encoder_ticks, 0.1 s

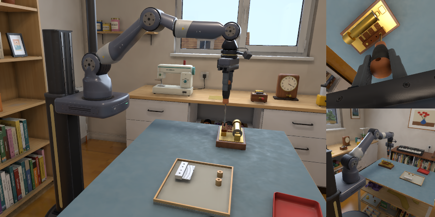R joints 2 61 32 1 87 -165, 701 -20 246, 0 1 -100, -29 -96 -1, 31. Torso joints 579. Base. Camera 779 -1085 422, -31 92 -26, 95 32 2
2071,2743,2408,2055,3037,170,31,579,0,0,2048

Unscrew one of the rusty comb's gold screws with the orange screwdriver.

2069,2740,2398,2054,3050,283,21,580,0,0,2048
